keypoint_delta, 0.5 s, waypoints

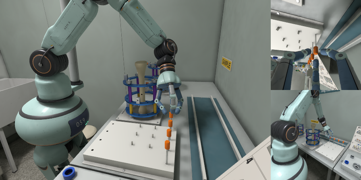R 119 261 494, -2 82 -57, 85 -29 -44, 30, tips 0 -23 146, 20 12 146, -20 12 146. Base. Camera 349, -2 33 94, 100 6 0

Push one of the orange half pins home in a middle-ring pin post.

R500508500504498499496500503t500505500i495497500m505497500 B500500500
